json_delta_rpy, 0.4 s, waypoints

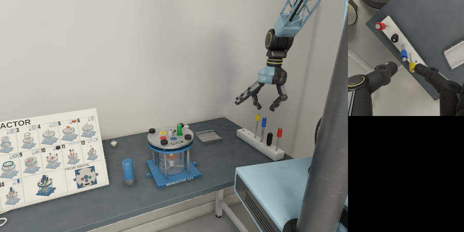R 533 -82 216, 3 5 -100, 50 87 6, 32, tips 0 -28 176, 30 122 160, 0 27 178, -30 122 159. Base. Camera -278 473 535, 92 -15 -37, -18 -98 -4

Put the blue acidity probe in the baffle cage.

{"arm": {"position": {"x": -0.6, "y": -0.1, "z": -60.5}, "rotation": {"roll": -0.2, "pitch": 0.0, "yaw": -0.1}, "thumb": {"thumb_x": 0.0, "thumb_y": -0.1, "thumb_z": -0.1}, "index": {"index_x": 0.0, "index_y": 3.9, "index_z": -3.8}, "middle": {"middle_x": 0.0, "middle_y": 0.4, "middle_z": -0.1}, "ring": {"ring_x": 0.0, "ring_y": 3.5, "ring_z": -3.5}}, "base": {"forward": 0.1, "left": 0.0, "turn_left": 0.0}}
